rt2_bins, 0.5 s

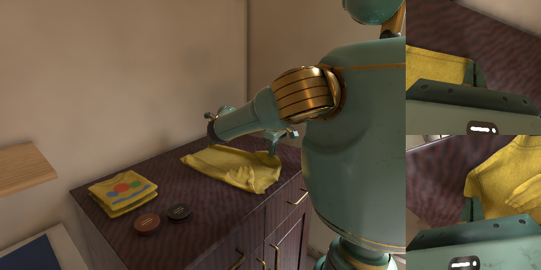R 398 41 58, 18 1 -98, -40 92 -6, 4. L 687 190 39, 57 15 -81, 39 -91 11, 3. Base. Camera -337 598 487, 89 -31 -35, -35 -93 -6

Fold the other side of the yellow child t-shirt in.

0 125 135 134 126 125 128 244 126 133 131 121 124 128 242 128 128 128
